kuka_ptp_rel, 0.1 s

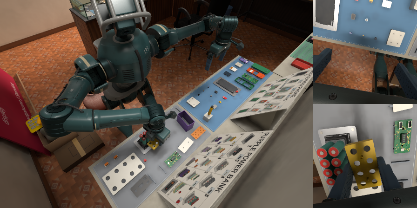R joints 115 38 -114 107 -73 77 -34, 434 -145 103, 0 1 -100, 99 13 1, 41. L joints 110 73 -79 114 -71 114 -133, 353 335 234, 0 0 -100, 0 -100 0, 110. Torso joints 397. Base. Camera 669 -351 778, -46 40 -79, 66 75 0

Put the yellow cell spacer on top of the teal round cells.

R: PTP_REL {A1 2.12, A2 1.34, A3 -0.77, A4 3.85, A5 0.86, A6 -0.58, A7 3.62}
R: GRIP(31.2)
